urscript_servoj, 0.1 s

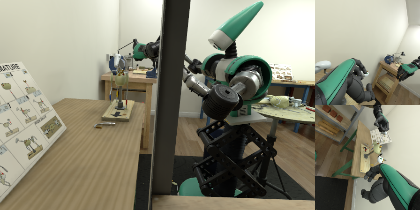R joints 61 79 -14 112 109 -88 -32, 435 -305 1090, 16 -8 -98, 47 88 0, 29, tips 15 25 124, 24 69 125, 6 69 125, -10 40 66, -22 39 59. L joints 77 49 -44 106 109 -45 35, 516 32 1157, -20 -87 -44, -89 36 -30, 19, tips 17 -23 106, 17 -70 108, 6 -44 74, -10 -40 66, -21 -39 59. Torso joints 190. Base. Camera 511 1075 1190, -7 -96 -26, -100 5 7
servoj([1.0570, 1.3871, -0.2525, 1.9560, 1.9049, -1.5442, -0.5521]) # right
rq_move(177) # right
set_thumb([0.015, 0.025, 0.124]) # right
set_index([0.024, 0.069, 0.125]) # right
set_middle([0.006, 0.069, 0.125]) # right
set_ring([-0.010, 0.040, 0.066]) # right
set_little([-0.022, 0.039, 0.059]) # right
servoj([1.3512, 0.8612, -0.7748, 1.8514, 1.9096, -0.7783, 0.6064]) # left
rq_move(206) # left
set_thumb([0.017, -0.023, 0.106]) # left
set_index([0.017, -0.070, 0.108]) # left
set_middle([0.006, -0.044, 0.074]) # left
set_ring([-0.010, -0.040, 0.066]) # left
set_little([-0.021, -0.039, 0.059]) # left
set_torso([0.190])
set_base([0.000, 0.000, 0.0000])

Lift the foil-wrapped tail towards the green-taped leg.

set_ring([-0.010, 0.040, 0.065]) # right
set_little([-0.021, 0.039, 0.059]) # right
servoj([1.3898, 0.8711, -0.7448, 1.8105, 1.9466, -0.9092, 0.4996]) # left
rq_move(210) # left
set_thumb([0.017, -0.022, 0.106]) # left
set_index([0.017, -0.069, 0.108]) # left
set_middle([0.006, -0.044, 0.075]) # left
set_ring([-0.010, -0.041, 0.066]) # left
set_little([-0.021, -0.039, 0.060]) # left
set_base([0.000, 0.000, -0.0001])
